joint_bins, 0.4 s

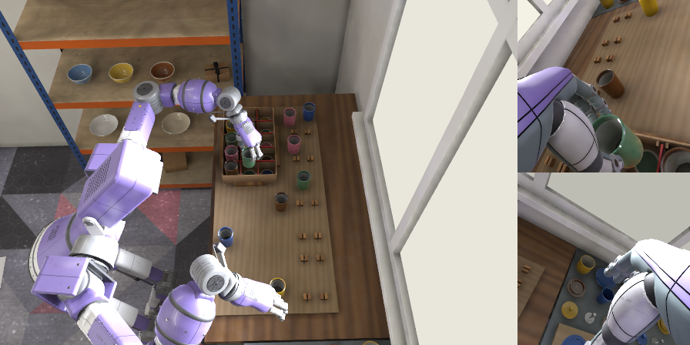R joints 131 42 -62 97 -107 102 -131, 555 -174 358, 0 0 -100, 100 0 0, 96, tips 15 -12 123, 21 106 124, 4 106 125, -13 107 122. L joints 127 98 -90 103 112 -66 -37, 419 434 160, 0 0 -100, -79 62 0, 44, tips 15 -17 124, 24 -76 125, 6 -75 125, -10 -43 56. Torso joints 381. Base. Camera 632 -547 1506, -10 55 -83, 99 15 -2

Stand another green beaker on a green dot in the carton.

128 128 128 128 128 128 128 255 128 128 128 128 128 128 128 128 128 128 128 128 126 129 127 128 128 131 127 76 128 128 128 128 128 128 128 128 128 128 128 128 128 128 128 128
